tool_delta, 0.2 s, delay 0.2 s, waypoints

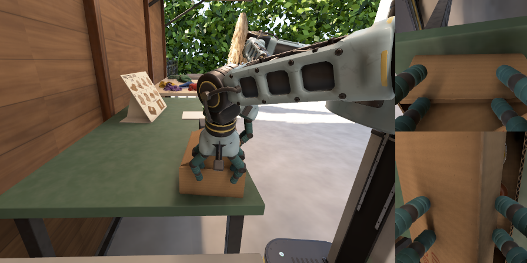R 93 218 546, -43 90 5, 90 43 -9, 59, tips 19 -36 131, 19 39 131, -19 39 132, -19 -34 130. L 50 251 396, 3 95 32, -99 -1 12, 63, tips 19 40 131, 19 -39 131, -19 -40 131, -19 39 131. Base. Camera 1122, 0 35 94, 100 -1 0

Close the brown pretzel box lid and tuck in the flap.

R500507510508500500505t500497500i500501500m500501500r500498501 L502499507499502499501t500500500i500501499m500497500r500501500 B500500500
